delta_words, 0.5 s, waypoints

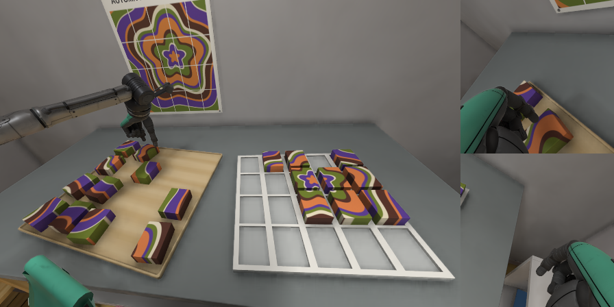R 493 158 88, 0 100 0, 40 0 92, 40, tips 15 9 124, 15 84 125, 6 44 74, -9 40 66, -21 39 60. L -320 305 523, 1 100 0, 82 -1 -58, 39, tips 15 -10 124, 15 -83 126, 6 -44 74, -10 -41 66, -21 -39 60. Base. Head 24 26. Camera 384, -5 59 80, 100 8 0

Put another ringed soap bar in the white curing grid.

R right 0 close 1t500500500i500500500m500500500r500500500l500500500 L left 27 down 14 away 6 ccw 8 tipleft 1 open 1t500500500i500500500m500500500r500500500l500500500 B500500500
